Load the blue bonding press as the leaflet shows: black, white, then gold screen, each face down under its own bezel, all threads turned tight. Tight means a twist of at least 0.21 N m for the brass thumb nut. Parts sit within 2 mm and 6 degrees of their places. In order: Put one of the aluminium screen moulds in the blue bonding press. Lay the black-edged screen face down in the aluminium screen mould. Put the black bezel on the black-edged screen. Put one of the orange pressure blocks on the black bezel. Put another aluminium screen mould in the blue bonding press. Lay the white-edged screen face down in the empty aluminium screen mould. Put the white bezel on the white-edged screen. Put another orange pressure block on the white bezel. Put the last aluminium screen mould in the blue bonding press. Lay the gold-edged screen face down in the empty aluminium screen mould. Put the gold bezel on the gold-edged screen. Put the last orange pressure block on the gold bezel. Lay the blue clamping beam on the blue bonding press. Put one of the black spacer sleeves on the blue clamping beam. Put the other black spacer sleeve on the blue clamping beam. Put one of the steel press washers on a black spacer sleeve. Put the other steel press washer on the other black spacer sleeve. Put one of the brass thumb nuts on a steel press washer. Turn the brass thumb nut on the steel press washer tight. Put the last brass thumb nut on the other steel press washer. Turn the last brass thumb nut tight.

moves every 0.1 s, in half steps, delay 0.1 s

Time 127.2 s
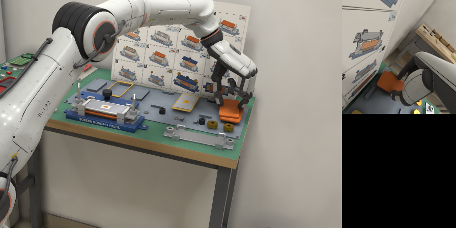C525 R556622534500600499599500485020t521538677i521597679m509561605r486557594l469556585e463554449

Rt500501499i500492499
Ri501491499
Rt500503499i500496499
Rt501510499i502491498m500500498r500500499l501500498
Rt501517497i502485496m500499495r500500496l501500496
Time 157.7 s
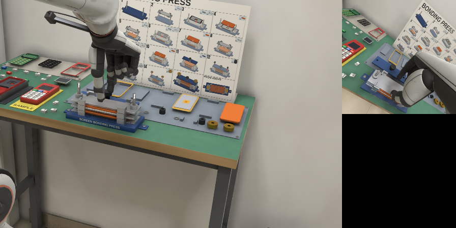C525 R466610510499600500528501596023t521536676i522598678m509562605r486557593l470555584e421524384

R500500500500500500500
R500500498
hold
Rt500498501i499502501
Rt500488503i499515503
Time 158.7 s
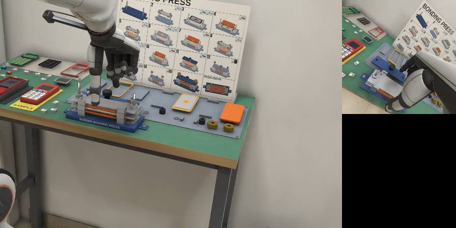C525 R466609510500600499528501596083t522496678i521640679m509562606r486557594l470555584e421524384

hold
hold
R512498505500504500500t500506502i500493502
R525496513500510500500t500512502i500486502
R535498520500520500500t500515501i500483501
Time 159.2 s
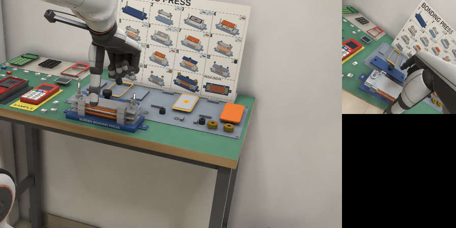C525 R468609511500600499530501595094t521487676i522644677m509562606r486557594l470555584e421524385

R543500526502530500500t500511500i500488500
R547498528502534498500t500509499i500489500
R547498526502534498500t500510500i500487500
R545498526502536498500t500512500i500488500
R545498526502538498500t500512500i500488495
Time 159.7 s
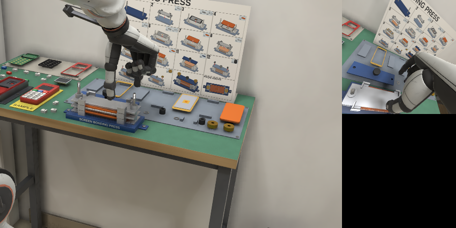C525 R480609518499600500556501583062t521507677i522620678m509562606r486557594l470555584e425523393

R545498526500536498500t500510500i500488487
R547498526500536496500t500509497i500494491
R547500528500536496500t500509491i500496491
R545500528502536498500t501510485
R543498526502536498500t501506499i500495499m500500498r500500499l500500499
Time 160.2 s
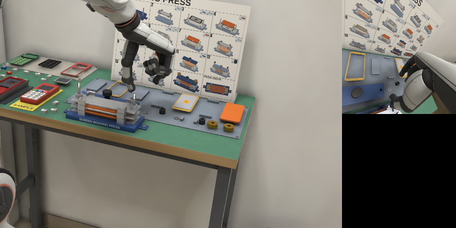C525 R493609525500600500581500559037t522525671i522605665m509562606r486557594l470555584e430524406

R543498524500536498500t500496505i501499497m499500500r500500501l500501500
R545498526500536498500t500500497m500500501r500500501l500500501
R547500526500536498500t499504494i500499500m501500500r500501500l501500500
R545502526500536498500t500513492i501492500m501500496r500500496l500500496
R545504526500536498500t500501495i500501500m499500500r499500500l501500500
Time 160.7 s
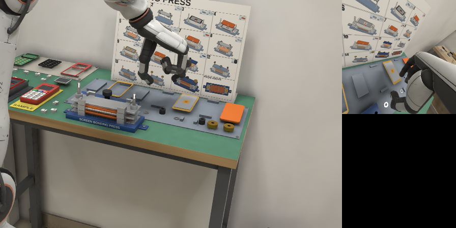C525 R505609532500600501596500528031t522530665i522602663m509562605r486557594l470555584e436528420

R545506526502536498500t500501500i501498498m499500499r500500499l500500499
R543510526502534498500t500503500i501496497m500500496r500501497l500501497
R543516524500534498500t499497498i499503499m500500501r500500501l500500501
R541522522500536498500i499506501m500500503
R535532520500536498500t500494497r500500503
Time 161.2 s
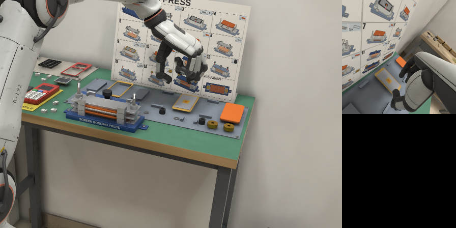C525 R517612539501600501600499495027t522533661i523600660m509562603r486557592l470556583e443537437

R529542519500534498500r500500501
R521548511500524500500
R512546505500514500500
R504528502
R500512500
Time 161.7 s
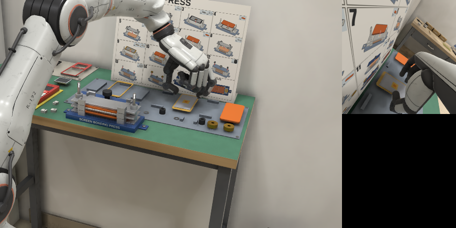C525 R523624543501600501596499472033t522529659i522604661m508562605r486557594l470555584e449548451

hold
hold
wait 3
R498496498
hold
hold
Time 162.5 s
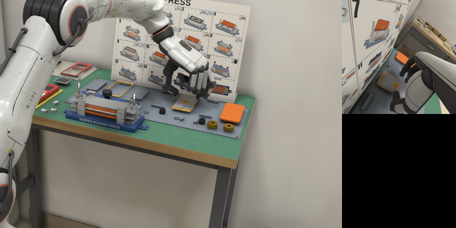C525 R523625543502600501596499472033t522529659i522604661m508562605r486557594l470555584e449549451

hold
R500508498
R500518498
R500524498
R500520498
R500512498
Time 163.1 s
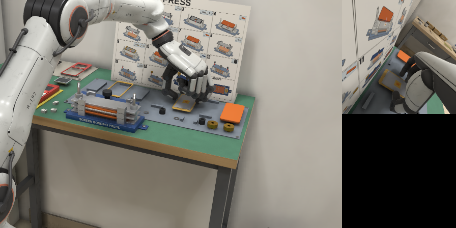C525 R523629543502600501596499472033t522529659i522604661m508562605r486557594l470555584e449549452

R500506498
R498502498
hold
Rt500501501
Ri500499500
Rt500503499i500498499
Rt501507498i501494499m500500497r500500498l501500498
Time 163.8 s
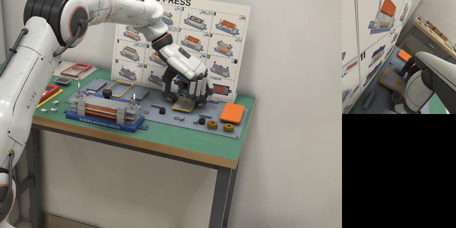C525 R523630543502600501596499472033t522529660i522604661m508562605r486557594l470555584e449549452

Rt501510497i501490498m500499495r500500496l501501496
Rt500505498i500495499r500500496
Rt500503499i500497499m501500495r500500496l500500496
R500504498t500501500r500501497l500501498
Rm500501498
Rt500502499i500498499
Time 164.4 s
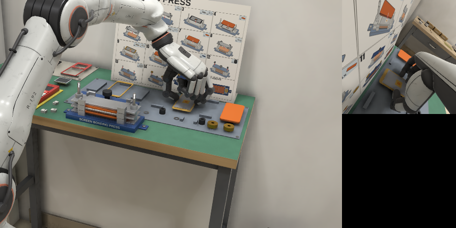C525 R523629543502600501596499472027t523533657i523601660m509562598r486557588l470556579e449549452

hold
Rr500501499
R500502498i500498499m500500499l500500499
hold
R500500498t501502499m500500498r500500498l501500498
Rt501503499i501497499m500501497r499501497l501501498
Rm500500496r499501496l501501497
Rm500500496r500501496l500501497
Ri500498499m500501496l500501497
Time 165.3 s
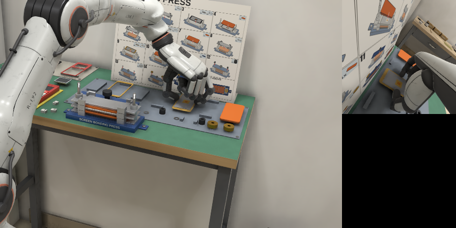C525 R523630543502600501596499472027t523533656i523600659m509563595r486559584l470558576e449549452

Ri500497499r500502497
Rt500505498i500496498
Ri501495498m500500499l500500499
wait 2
R500496498
R500492498
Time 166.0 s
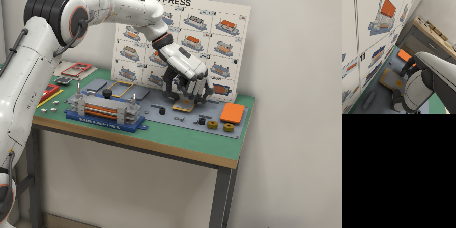C525 R523630543502600501596499472027t523533656i523600658m509564590r486561580l469559572e449549452

R500482498
R498472498500498500500
R496458496500490500500
R492446494500480500500
R485440489500472500500
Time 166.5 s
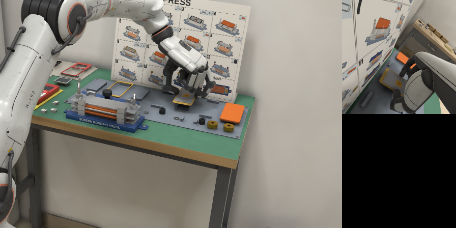C525 R523623543502600501597499477027t523533656i523600658m509564590r486561580l469559572e448547450

R477444483500466500500
R469450480500464500500
R465456476500464500500
R459464472500464500500
R454468470500464500500
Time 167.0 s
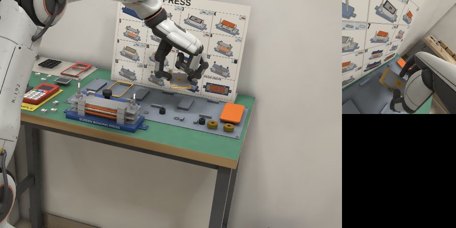C525 R515610538502600500599498510027t523533656i523600658m509564590r486561580l469559572e442536436

R450474468500464500500
R450480468500464502500
R450486468500464502500
R450488466500464502500
R448492467500464502500
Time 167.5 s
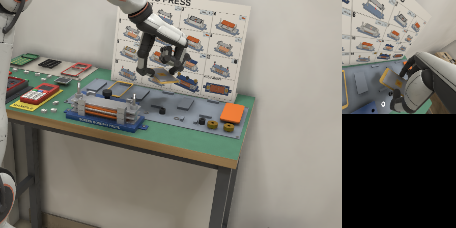C525 R501605530502600500590498544027t523534656i523600658m509564590r486561580l469559572e434527417

R448494467500464502500
R450496466498464502500
R448496467498464502500
R448498467500464502500
R448498467500464502500
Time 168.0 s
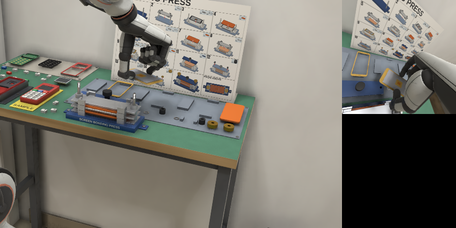C525 R487604522502600499570499572027t523534656i523600658m509564590r486561580l469559572e428523401

R450498466500464504500
R448500469498464504500
R448504469498464502500
R450510468498464502500
R456526470498470504500
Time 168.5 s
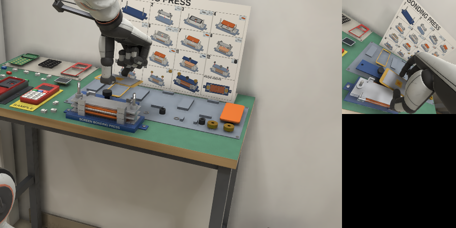C525 R473604513502600499541500591027t523534656i523600658m509564590r486561580l469559572e422523388

R465542476498478504500
R479550487500488504500
R494544496
R500528498
hold
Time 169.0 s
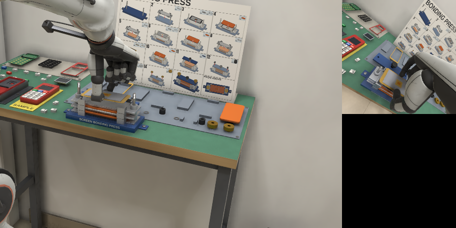C525 R466614509501600499528500596027t523534656i523600658m509564590r486561580l469559572e421524385

R500500500
hold
hold
hold
R500500498502500502500
R502502498
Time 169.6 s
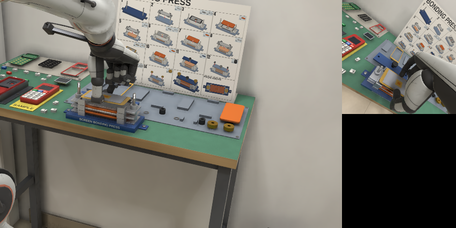C525 R466616510501600499528500596027t523534656i523600658m509564590r486561580l469559572e421524385

R502502498502500502500
R500502500
R500504498
R500506498
R502508500
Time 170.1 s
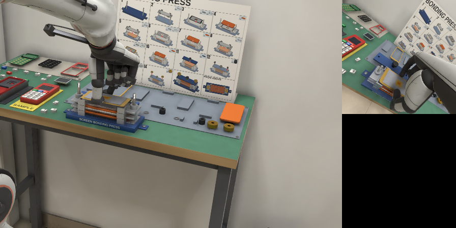C525 R466617509499600501528500596027t523534656i523600658m509564590r486561580l469559572e421524385

R502508500
R500508498
R500506498
R500506500
hold
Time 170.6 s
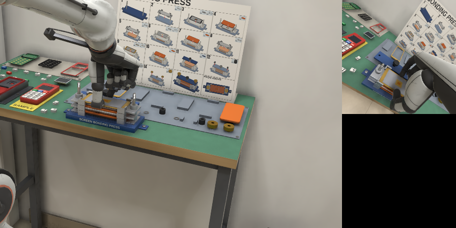C525 R466619509499600501528499596027t523534656i523600658m509564590r486561580l469559572e421523386

hold
R500500498
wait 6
R500502500
hold
hold
hold
Rt500503500i500497500m500499503r500499502l501499502
Rt498500502i499502503m500498510r500495505l501499505
Rt500496504i499505505m500500511r500497512l502496508
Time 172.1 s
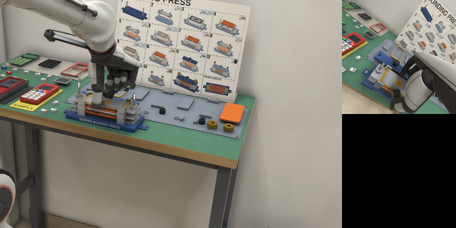C525 R466619510499600501528499596027t522533656i523600658m509563591r486560581l469558574e421523386

Rt502494505i499506504m500500509r500498510l501498509
Rt502494505i499504503m500500507
R502502498t502496503r500500503l500500503
R502492500t501500500l500500502
R500484500t496501500i500499500
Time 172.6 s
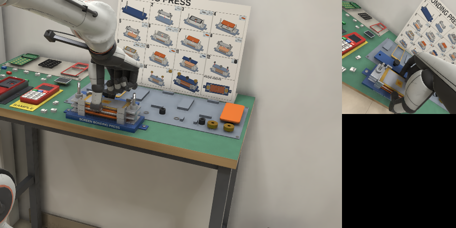C525 R466620509499600501528500596036t524527662i522606664m509562605r486557593l470556584e421523386

R500474500t497501499i500499499
R500466498498500500500
R500464498498500498500
R500468500498500498500
R500482500
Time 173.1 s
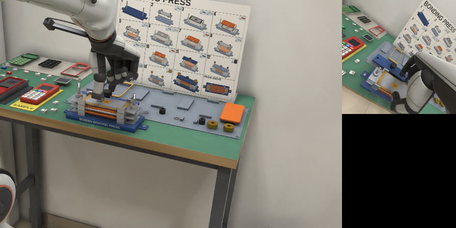C525 R466612509500600500528500596034t522528661i522605663m509562605r486557593l470556585e421524384

R500494500498500500500
hold
hold
hold
Rt501496504i499505505
Rt505484512i498519513
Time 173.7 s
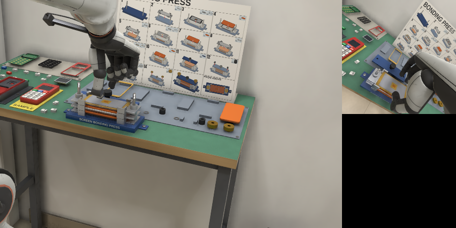C525 R466611509500600499528501596034t522528661i522605663m509562605r486557593l470556585e421524384

Rt496470515i499533514
Rt492468509i501534506
Rt497476502
Rt504487499i501508499
Rt504493499i500503500
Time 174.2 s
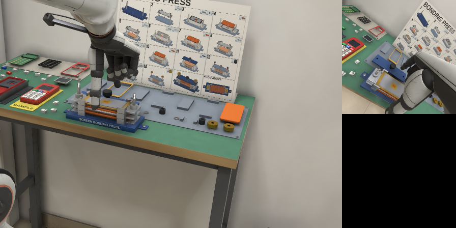C525 R466611510500600499528501596092t517491676i521646677m509562605r486557593l470556585e421524384

hold
hold
R500486508500506500500t500502501i500497501
R501476518500516500500t500508502i500493502
R502478530500526500500t500512501i500488501
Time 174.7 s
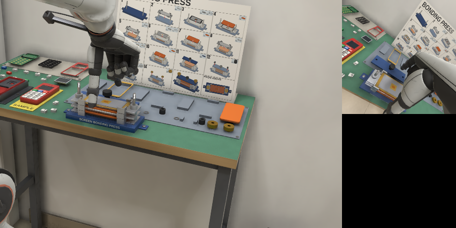C525 R467609511500600499531501595097t522485676i521645677m509562605r486557593l470556585e421524385

R502488538500534500500t500513501i500490500
R504494542500538498500i500492499
R504496544500538498500i500492499
R502500544500538498500t499503498i500488500
R502500544500538500500t499508499i500488500
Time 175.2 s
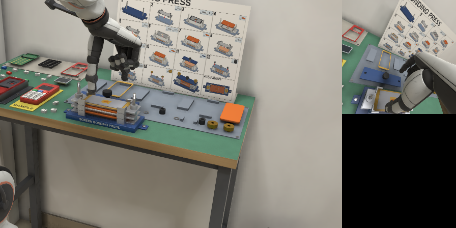C525 R467607520500600498558501582074t522500677i521630678m509562605r486557593l470556585e425523393

R502500542502536500500t500510499i500487500
R504500542502536498500t500511500i500488500
R502500544500538498500t500512500i500488500
R502498544500538498500t500512500i500488500
R502500542500536498500t500511500i500489500
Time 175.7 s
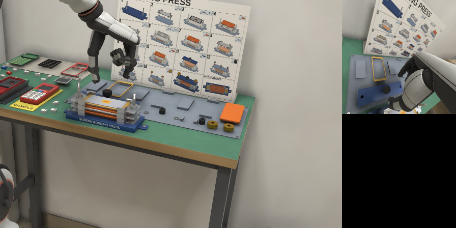C525 R468607532500600499583501556050t521515677i521609678m509562605r486557593l470556585e427524409

R502500542500536500500t500510500i500495500
R504502542498538500500t500510500i500497500
R504504542498538500500t500499500i500498500
R502506542500536500500t501504499i501491498m500500498r500500499l501500498
R502508542500536500500t500501500i500499500m500500501r500500501l501500500
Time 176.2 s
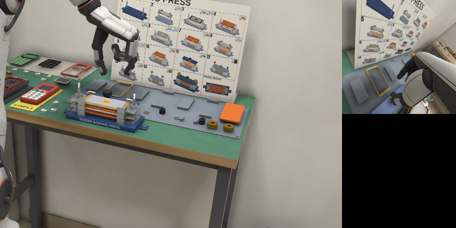C525 R469607546500600499598500520031t521528676i522599678m509562605r486557593l470556585e428531429

R504512540500538500500t500505500m500500501r500500501
R504518538500536500500t500503501l500500501
R502524534498536500500t500504499i500495499m500500499r500500499
R502532530498536500500t501512498i501486497m500500496r500500496l500500497
R503542522500528500500t500501500i500501500m500501500r499500500l500499500
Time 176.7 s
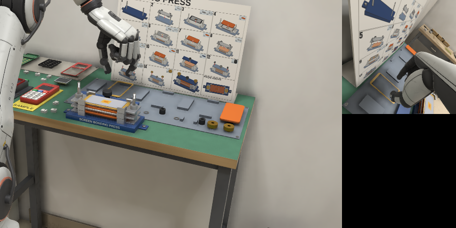C525 R470612556500600499599500484023t522534676i522596677m509561605r486557594l470556585e429544451

R503546512500518500500i499506501m500500502r500500501l500500501
R502530504500510500500
R502512500
R502500498
hold
hold
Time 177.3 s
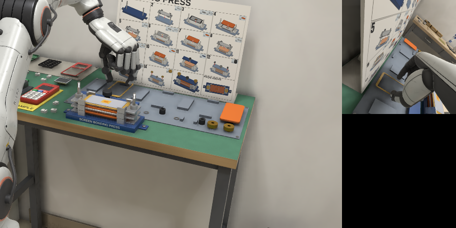C525 R470620559500600499596500471024t522535676i522598678m509562606r486557594l470556585e429553460

hold
hold
hold
R500496496
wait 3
R502506498
R502514498
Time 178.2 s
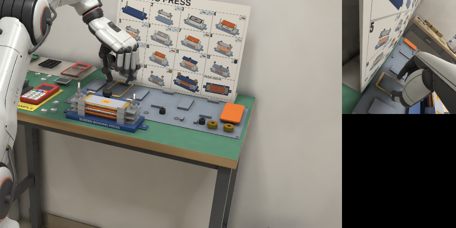C525 R470620559500600499596500472024t522535676i522598678m509562606r486557594l470556585e429553460

R502516498
R502514498
R500510498
R500506498
hold
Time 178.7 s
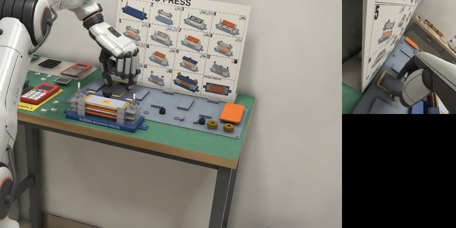C525 R470624559500600499596500471024t522535676i522598678m509562606r486557594l470556585e429553460

hold
Rt500505500i500496500
hold
Rt500505500i500495500
Rt500505500i500495500
Rt500504500i500494500
Rt500501500i500494500
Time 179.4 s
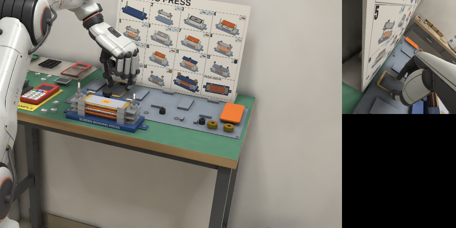C525 R470624559500600499596500472019t521538677i521596678m509561606r486557594l470556585e429553460

Rt500499500i500493500
Rt500504499i500495499m500500499l500500499
Rt500510498i501491497m500500496r500501497l501500497
Rt501516497i502488496m500499495r500500496l501501496
Rt501516496m500500495r500500496l501501496
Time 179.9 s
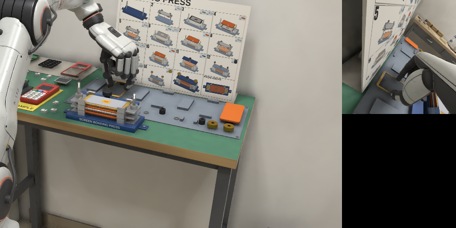C525 R470624559500600499596499472018t521537677i521592679m509562604r486557593l470556584e429553460

Rm500500495r500500496l501501496
Rm500500495r500500496l501501497
Rm500500496r500501496l500501497
Rm500500496r499501496l500500497
Rm500500496r499501496l500501497
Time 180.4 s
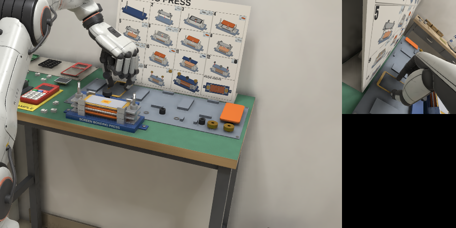C525 R470624559500600499596500471018t521538677i521593678m510561596r486557586l470557578e429553460

R500502498m500500496r499501496l500501497
R502500498m500501497r500501497l500501497
R502496498
R502490498m500502498r500502498l500501498
R500478496500498500500
